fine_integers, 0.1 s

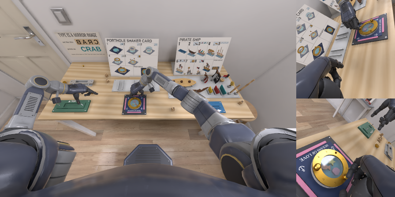R 514 86 28, -1 2 -100, -26 96 2, 15, tips 17 25 107, 18 66 106, 7 44 74, -10 40 66, -22 39 59. L 448 401 113, 0 0 -100, -62 79 0, 75, tips 15 11 123, 17 -109 122, 5 -49 95, -10 -39 62, -21 -38 56. Base. Head 0 58. Camera 99 1 667, 53 0 -85, 0 -100 0
51369,8603,2764,4165,-31111,-340,1525,1711,2482,10677,1757,6645,10589,654,4368,7419,-982,3973,6556,-2165,3924,5941,44829,40112,11270,10203,-29667,-39,7537,1540,1117,12331,1653,-10937,12233,506,-4904,9486,-952,-3856,6247,-2110,-3801,5641,0,0,0,-17,10128

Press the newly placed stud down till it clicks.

51322,8346,1633,4170,-31114,18,1942,1704,2438,10726,1457,7545,11389,653,4370,7430,-983,3969,6522,-2109,3995,5907,44895,40149,11237,10198,-29655,-39,7128,1559,1199,12337,1527,-10539,12409,633,-4391,7554,-985,-3842,6394,-2110,-3901,5941,-2,-1,0,-23,10127
